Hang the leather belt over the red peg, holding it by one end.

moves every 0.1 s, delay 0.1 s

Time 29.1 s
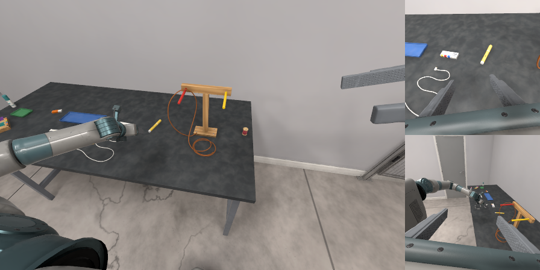C545 R565539311410534526533514593128e646594265 L410650402490573568599501514090e355586299

done
